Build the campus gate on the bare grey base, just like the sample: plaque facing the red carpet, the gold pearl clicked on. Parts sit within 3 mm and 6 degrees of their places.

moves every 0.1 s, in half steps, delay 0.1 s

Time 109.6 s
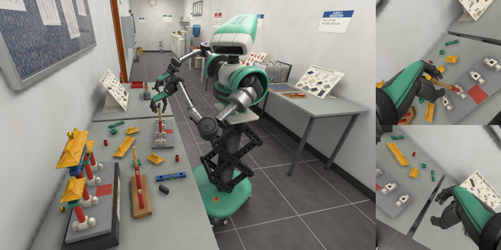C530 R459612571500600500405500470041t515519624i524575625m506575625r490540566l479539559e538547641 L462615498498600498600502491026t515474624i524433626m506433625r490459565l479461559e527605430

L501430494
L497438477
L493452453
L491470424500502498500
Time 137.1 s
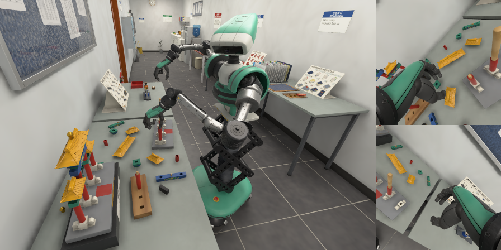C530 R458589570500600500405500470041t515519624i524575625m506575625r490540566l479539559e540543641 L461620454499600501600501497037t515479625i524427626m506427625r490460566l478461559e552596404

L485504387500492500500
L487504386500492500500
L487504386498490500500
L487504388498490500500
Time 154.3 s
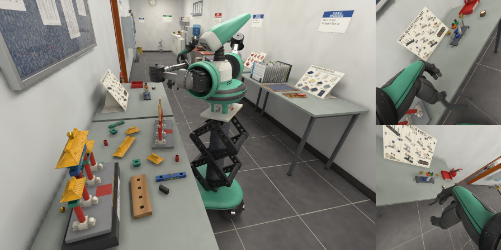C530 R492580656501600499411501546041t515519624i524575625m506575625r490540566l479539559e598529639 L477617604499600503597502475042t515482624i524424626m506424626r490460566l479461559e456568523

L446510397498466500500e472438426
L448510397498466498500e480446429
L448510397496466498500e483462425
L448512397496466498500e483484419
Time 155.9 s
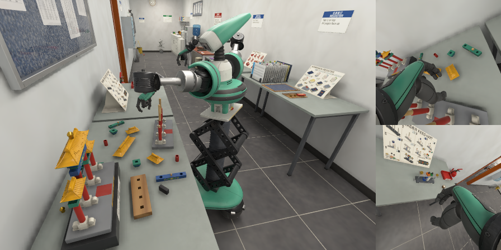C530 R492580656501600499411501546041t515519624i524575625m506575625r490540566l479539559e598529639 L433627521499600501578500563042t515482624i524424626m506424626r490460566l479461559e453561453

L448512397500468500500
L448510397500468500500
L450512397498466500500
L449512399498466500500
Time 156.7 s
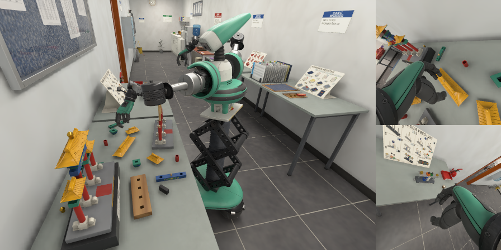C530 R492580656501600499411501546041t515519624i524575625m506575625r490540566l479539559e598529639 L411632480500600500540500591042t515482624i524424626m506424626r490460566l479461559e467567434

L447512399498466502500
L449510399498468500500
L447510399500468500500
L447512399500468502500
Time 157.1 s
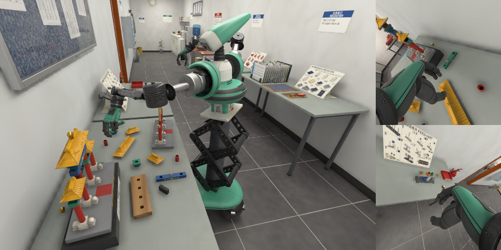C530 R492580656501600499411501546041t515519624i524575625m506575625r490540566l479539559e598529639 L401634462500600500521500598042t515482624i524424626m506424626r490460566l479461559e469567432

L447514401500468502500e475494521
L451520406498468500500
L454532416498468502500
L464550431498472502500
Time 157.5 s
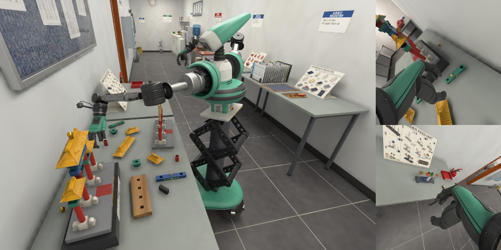C530 R492580656500600500411501546041t515519624i524575625m506575625r490540566l479539559e598529639 L389638439501600500495500600042t515482624i524424626m506424626r490460566l479461559e465567436

L473558453498482502500
L483560474500490502500
L493552489
L498538498
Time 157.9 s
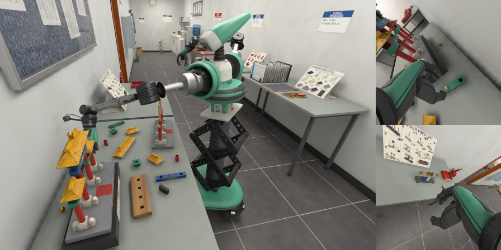C530 R491580656501600499411501546041t515519624i524575625m506575625r490540566l479539559e598529639 L383649428501600500480501598042t515482624i524424626m506424626r490460566l479461559e458571445

L500520502
L500508502
hold
hold
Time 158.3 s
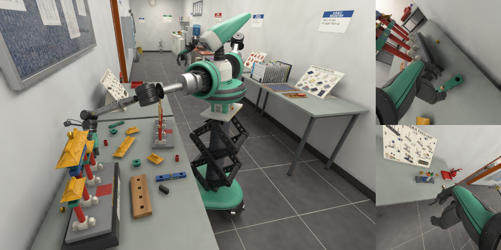C530 R492580656501600499411501546041t515519624i524575625m506575625r490540566l479539559e598529639 L383654427501600500480500598042t515482624i524424626m506424626r490460566l479461559e457573448

hold
hold
hold
L500498502
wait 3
L498516500500500498500
L498532500
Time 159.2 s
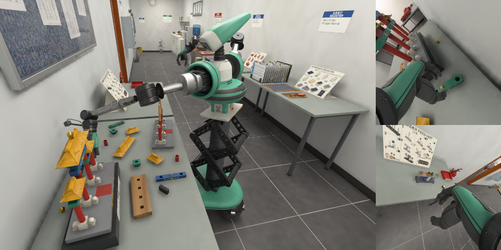C530 R492580656501600499411501546041t515519624i524575625m506575625r490540566l479539559e598529639 L383654428500600500480500598042t515482624i524424626m506424626r490460566l479461559e457573448

L500540500
L500536500t500497500i500503500m500503500
L500526500498500500500t500494499m500503499
L500518500t500498500
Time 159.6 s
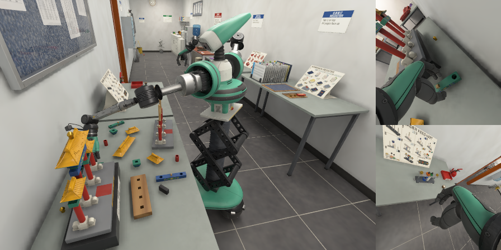C530 R491580656501600499411501546041t515519624i524575625m506575625r490540566l479539559e598529639 L383661428502600500480500598041t515481624i524425626m506425626r490460566l479461559e455578452

Lt500495499i499503499m500503499
Lt500501501i500501500m500500501
Lt500501500
Lt500497500i500504500m500504500
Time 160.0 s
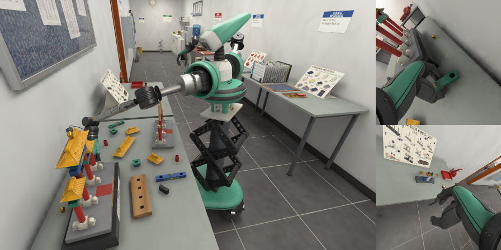C530 R492580656501600499411501546041t515519624i524575625m506575625r490540566l479539559e598529639 L383664428502600499480501598034t515477624i524428625m506428625r490460566l479461559e455579454

Lt500490500i500511500m500511500
Lt500489500i500512500m500513500
Lt500499500i500501500m500501500
Lt501493498i499502499m500502498r500500499l500500499
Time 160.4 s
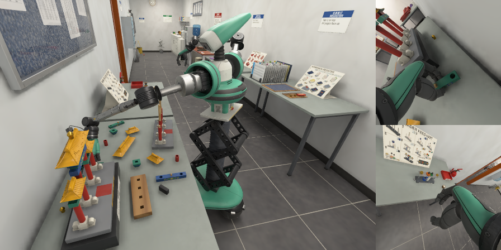C530 R492580656501600499411501546041t515519624i524575625m506575625r490540566l479539559e598529639 L383664428502600499480501598021t515472625i524437626m506437626r490460566l479461559e455579453

Lt502485495i499505497m500505496r500500497l500500497
Lt502482494i499508497m500508496l501500497
Lr500500497
Li498510498m499509497r500500497l501499498
Lt501484495l500500498
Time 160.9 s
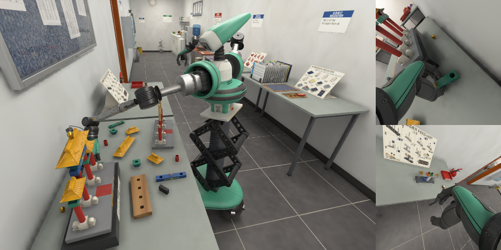C530 R492580656501600499411501546041t515519624i524575625m506575625r490540566l479539559e598529639 L383664428502600499480501598019t515470624i524436625m507436625r491460563l479461556e455579453

Lr500500497l500500498
Ll500500498
Li499509497r499499497l500499498
L500484500
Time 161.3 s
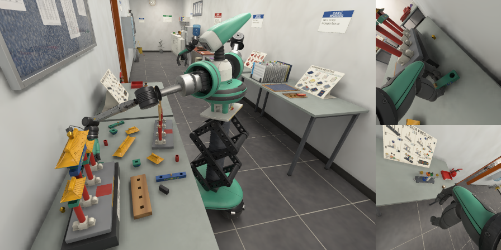C530 R492580656501600499411501546041t515519624i524575625m506575625r490540566l479539559e598529639 L383664428502600499480501598019t515470624i523436626m506436625r491460559l479460553e455579453

L500456500
L504428504500502500500t501483495m500508497r500499499l500499499e515452461
L509408511500506500500
L517404524500514500500
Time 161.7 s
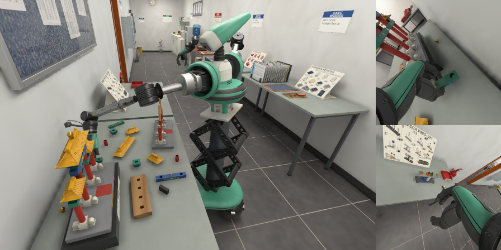C530 R491581656501600499411501546041t515519624i524575625m506575625r490540566l479539559e598529639 L383654428501600499481501598019t515470624i523436625m506436625r490459557l478459552e456574449

L527408543500524500500r500499499l500499499
L539424563500534500500
L549442578500538500500
L554454589500540498500
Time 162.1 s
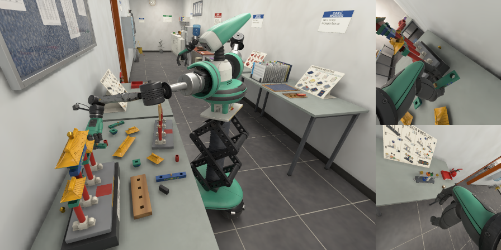C530 R492580656501600499411501546041t515519624i524575625m506575625r490540566l479539559e598529639 L389636438500600498499502600019t515470624i523436625m506436625r490458556l478458551e465567436

L557462595500540498500
L557466597502540498500
L559466598502540498500
L559466596500540498500
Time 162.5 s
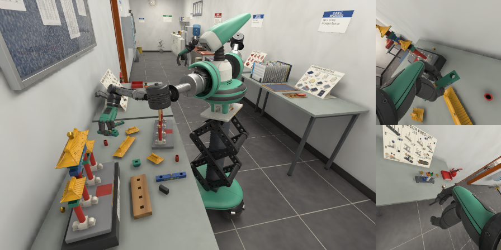C530 R492580656501600499411501546041t515519624i524575625m506575625r490540566l479539559e598529639 L401629457500600499527501596019t515470624i523436625m506436625r490458556l478458551e473567429

L559466596500540498500
L559466598500540498500
L559466598500540498500
L559466598500540498500
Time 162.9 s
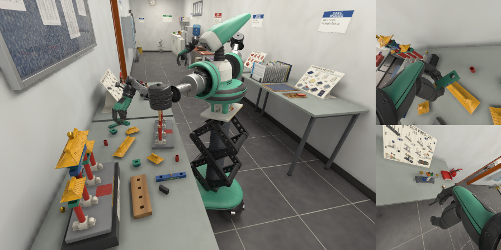C530 R492580656501600499411501546041t515519624i524575625m506575625r490540566l479539559e598529639 L413621476500600498552502585019t515470624i523436625m506436625r490458556l478458551e475567427

L559466598500542498500
L559468598500542498500
Re500500500 L559468598502540498500e466478530
L559466598502540498500
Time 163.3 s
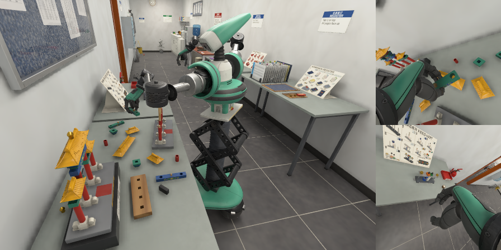C530 R492580656501600500411501546041t515519624i524575625m506575625r490540566l479539559e598529639 L426615496500600498574501567019t515470624i523436625m506436625r490458556l478458551e471566430

L557464597500540500500
L559468598500540498500
L559466598500540498500
L559466598500540498500
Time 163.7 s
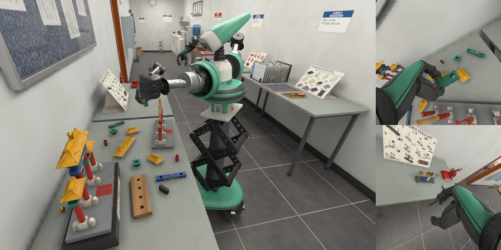C530 R492580656501600500411501546041t515519624i524575625m506575625r490540566l479539559e598529639 L438608515499600498590501544019t515470624i523436625m506436625r490458556l478458551e462560440

L559466598500540498500e461456574
L559466598502540498500
L559464596502540500500
L559466598502540500500
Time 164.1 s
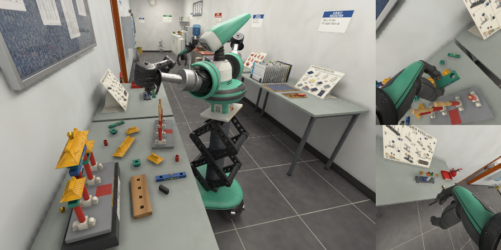C530 R491581656501600500411501546041t515519624i524575625m506575625r490540566l479539559e598529639 L449602532499600498598501521019t515470624i523436625m506436625r490458556l478458551e454552454

L559466598500540498500
L559466598500540498500e488462585
L559466598502540498500
L559464598502540498500
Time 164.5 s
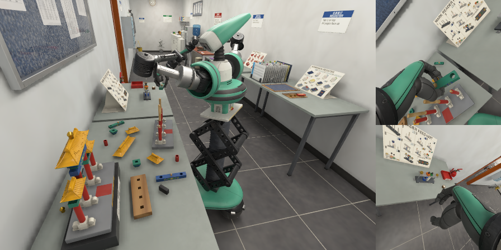C530 R491580656501600500411501546041t515519624i524575625m506575625r490540566l479539559e598529639 L462594554499600498599501489019t515470624i523436625m506436625r490458556l478458551e450545472

L559466596500540498500
L557464595502540500500e510476582
L557466597502540500500e515476578
L559470598502540498500e517480575
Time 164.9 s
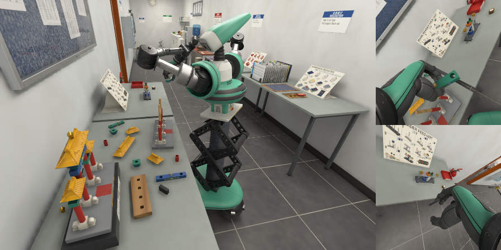C530 R491580656501600500411501546041t515519624i524575625m506575625r490540566l479539559e598529639 L475587573498600498593501462019t515470624i523436625m506436625r490458556l478458551e451539490

L557478595502540498500
L551496583502534500500
L539522565502528500500
L525544543502518498500
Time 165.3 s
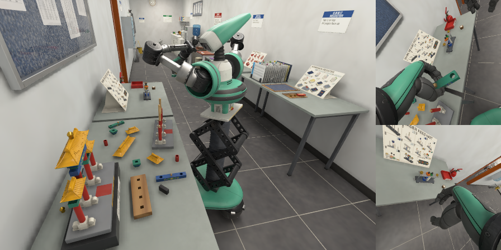C530 R492580657501600500411501546041t515519624i524575625m506575625r490540566l479539559e598529639 L486585591498600498580500440019t515470624i523436625m506436625r490458556l478458551e455536505

L512554522
L503546508
L500524502502500500500
L500506500
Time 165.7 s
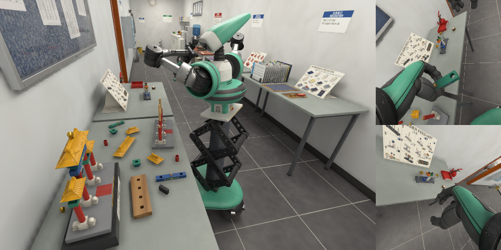C530 R491580656501600499411501546041t515519624i524575625m506575625r490540566l479539559e598529639 L489594595499600499576500436019t515470624i523436625m506436625r490458556l478458551e455541511

hold
hold
B499501504
B495503515
B490507532
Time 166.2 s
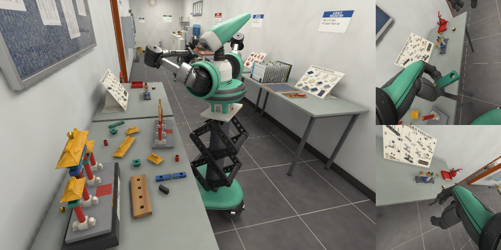C530 R491581656501600499411501546041t515519624i524575625m506575625r490540566l479539559e598529639 L489595595499600499577501436019t515470624i523436625m506436625r490458556l478458551e455541510

B484510548
B480513561
B477514569
B477515572
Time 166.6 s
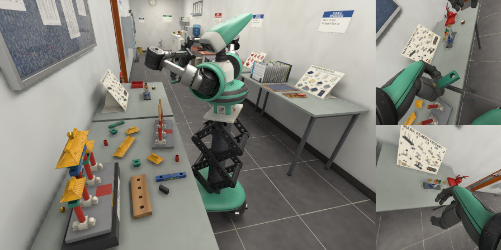C530 R479581641501600499406501535041t515519624i524575625m506575625r490540566l479539559e587529637 L484595580499600499584500446019t515470624i523436625m506436625r490458556l478458551e461541492

B477514571
B480513564
B483511553
B488508537
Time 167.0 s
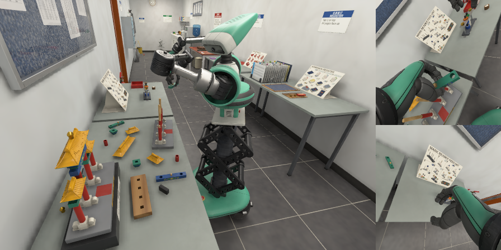C530 R463580614501600500401501516041t515519624i524575625m506575625r490540566l479539559e570529631 L480595554499600499593501463019t515470624i523436625m506436625r490458556l478458551e475541464

B494505520
B499504512
B503508519
Lt503483495r500499500 B505514535
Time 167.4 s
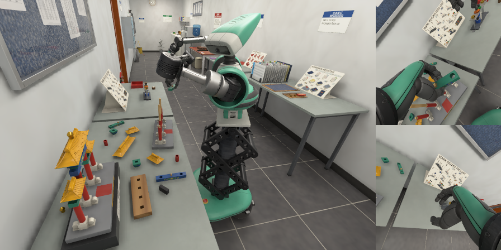C530 R459580602501600500400501508041t515519624i524575625m506575625r490540566l479539559e563529628 L480594545499600499595501470019t515470624i523436625m506436625r490458556l478458551e481541454

B508521551
B509526563
B510530570
B509530572
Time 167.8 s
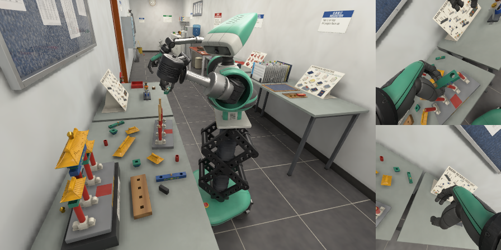C530 R443580580501600500400501495041t515519624i524575625m506575625r490540566l479539559e544529619 L471595526499600499599501483019t515470624i523436625m506436625r490457556l478458551e485541436

B509528569
B508525561
B507520549
B505513533
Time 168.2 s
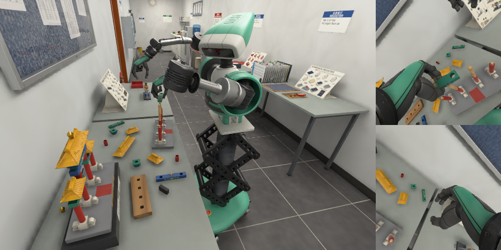C530 R426580543501600500403501476041t515519624i524575625m506575625r490540566l479539559e518529601 L465595495500600499600500502019t515470624i523436625m506436625r490457556l478458551e495541410

B502506515
hold
hold
hold
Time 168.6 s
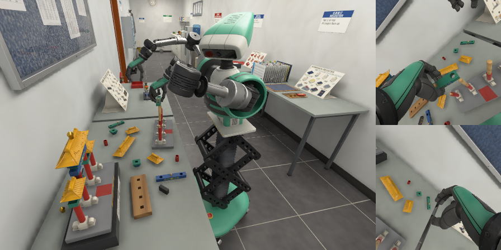C530 R423581531501600500405501470041t515519624i524575625m506575625r490540566l479539559e511529594 L464595486500600499600500508019t515470624i523436625m506436625r490457556l478458551e500542403

hold
hold
L498518498t501483495i500509497m499507498
L498536500
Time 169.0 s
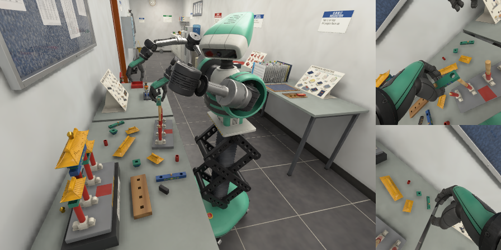C530 R423580532501600500405501470041t515519624i524575625m506575625r490540566l479539559e511529595 L464595486500600499600501508019t515470624i523436625m506436625r490457556l478458551e500541403

L498540502
L498530500
L498516498502500502500
hold
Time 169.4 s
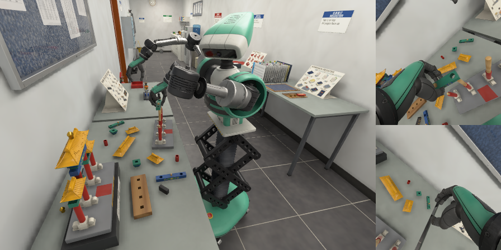C530 R423580532501600500405501470041t515519624i524575625m506575625r490540566l479539559e511529595 L464601486500600499600501508019t515470624i525437625m506436625r490457556l478458551e498545403

hold
hold
hold
hold
L500502502498498498500
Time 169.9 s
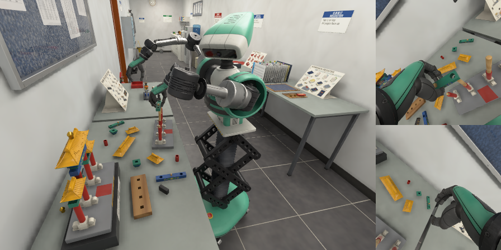C530 R423580532501600500405501470041t515519624i524575625m506575625r490540566l479539559e511529595 L464602486499600499600501508019t515470624i525437625m506436625r490457556l478458551e498545403

L500506504498494496500
L502508504498492496500
L502510502498494498500
L502510500
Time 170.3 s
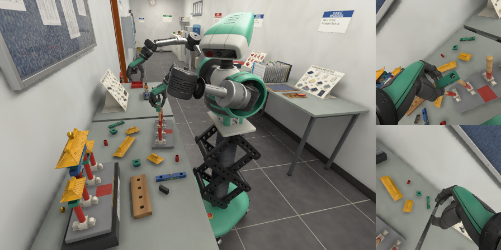C530 R423580532501600500405501470041t515519624i524575625m506575625r490540566l479539559e511529595 L464604487501600498599499512019t515470624i525437625m506436625r490457556l478458551e498546404

L500510500
L500508500
hold
hold
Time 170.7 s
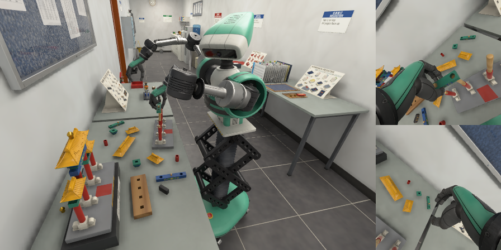C530 R423580532501600500405501470041t515519624i524575625m506575625r490540566l479539559e511529595 L464606487501600498599499512019t515470624i525437625m506436626r490457556l478458551e497546405

hold
hold
hold
L502500498t503483495m500508497
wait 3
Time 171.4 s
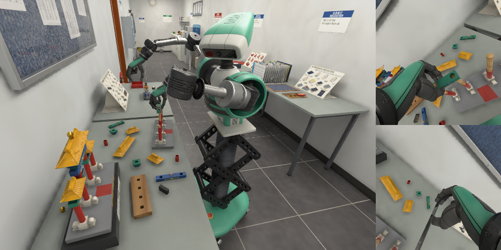C530 R423580532501600500405501470041t515519624i524575625m506575625r490540566l479539559e511529595 L464606487501600498599499512019t515470624i525437625m506436625r490457556l478458551e497546405

L500518500500502500500
L500536500500504502500e498508502
L500548500
L500548500
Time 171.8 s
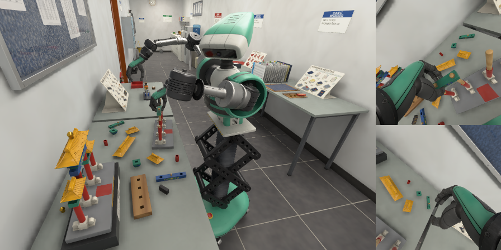C530 R423580532501600500405501470041t515519624i524575625m506575625r490540566l479539559e511529595 L464611487500600498599500511019t515470624i525437625m506436625r490457556l478458551e497548405

L500548500
L500546500
L500542500
L502536500
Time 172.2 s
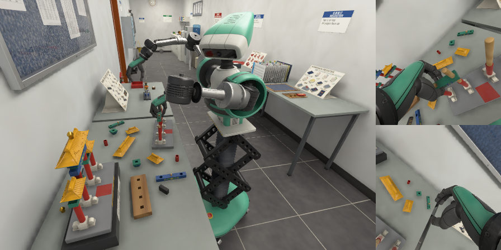C530 R423580532501600500405501470041t515519624i524575625m506575625r490540566l479539559e511529595 L464620487500600498599500511019t515470624i525437625m506436625r490457556l478458551e495552406

L502526500
L500516500
hold
L500502500
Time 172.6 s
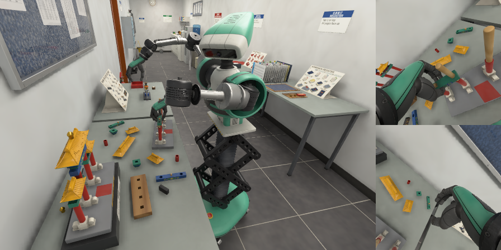C530 R423580532501600500405501470041t515519624i524575625m506575625r490540566l479539559e511529595 L464625487500600498599500511019t515470624i525437625m506436625r490457556l478458551e495555407

hold
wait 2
L500500500498500498500
L500504500
L500506500
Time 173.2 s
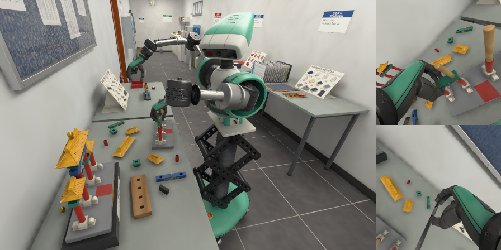C530 R423580532501600500405501470041t515519624i524575625m506575625r490540566l479539559e511529595 L464626487501600497599499511019t515470624i525437625m506436625r490457556l478458551e494555407

L500510500
L500510500
L500510498e500498504
L500510498
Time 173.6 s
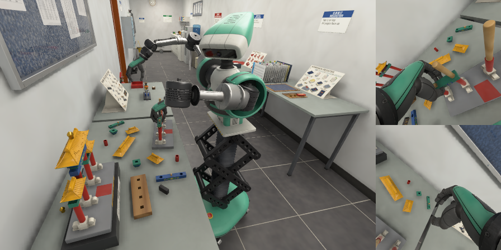C530 R423580532501600500405501470041t515519624i524575625m506575625r490540566l479539559e511529595 L464628487501600497599499511019t515470624i525437625m506436625r490457556l478458551e494556407

L500510500
L502510502
L500510500
L500506500
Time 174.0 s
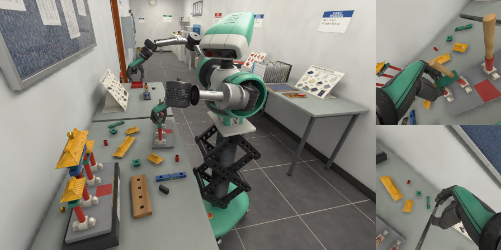C530 R423580532501600500405501470041t515519624i524575625m506575625r490540566l479539559e511529595 L464630487501600497599499511019t515470624i525437625m506436625r490457556l478458551e494556408

hold
hold
Lt501491498i499504499m500504499
Lt500501500i500501500m500501500
Li500499500m500499500
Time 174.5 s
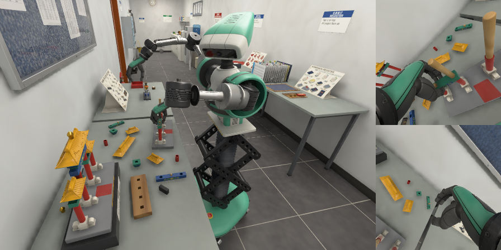C530 R423580532501600500405501470041t515519624i524575625m506575625r490540566l479539559e511529595 L464630487501600497599499511019t515471624i525437625m506436625r490457556l478458551e494557408

Lt500501500i500498500m500498500
Lt500501500i500497500m500497500
Lt500502500i500497500m500497500
Lt500502500
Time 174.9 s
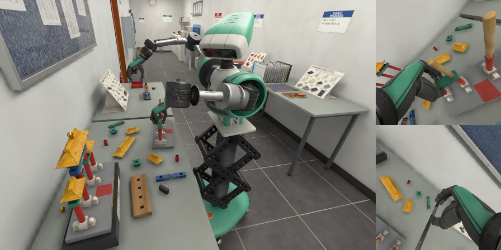C530 R423580532501600500405501470041t515519624i524575625m506575625r490540566l479539559e511529595 L464630487501600497599499511024t515473624i525434625m507434626r490457556l478458551e494557408

Lm500498500r500501502l500501501
R506500515500504500500t500499500i500501500m500501500 L500486500t500505500i499495500m500495500r500500504l501502505
R515498540500510500500 L500462500r500501505l501503504
R526498572500518500500 L503444492r500501503l500501504
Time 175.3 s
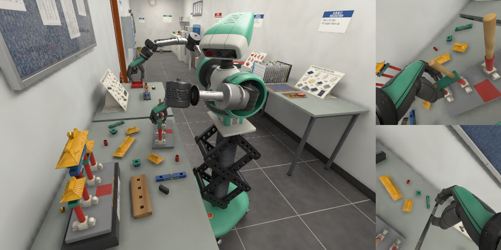C530 R424581534501600500404501472042t515518624i524575625m506575625r490540566l479539559e512529595 L464629487501600497599499511033t515477624i524430625m507429626r490457559l478460554e494557408

R535498593500524500500 L505442478r500503504l500500503
R535502593500524500500 L506456462e521476462
R528504574500520498500e522602539 L506472452r500501503e527482455
R518508556502516498500e513578524 L506484448r500500502l500500501e530490451
